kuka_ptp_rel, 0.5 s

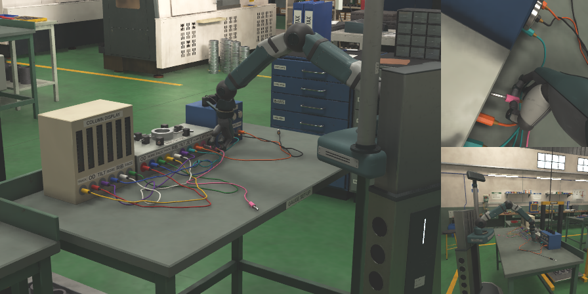R joints -24 52 80 45 109, 613 276 24, -1 62 -79, 10 -78 -62, 1, tips 16 35 106, 22 56 109, 6 46 62. Torso joints 665. Base. Camera -1463 1603 767, 80 -52 -28, -55 -84 0

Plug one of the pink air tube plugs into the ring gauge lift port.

PTP_REL {A1 -0.04, A2 0.85, A3 -1.86, A4 1.02, A5 0.04}
GRIP(0.0)
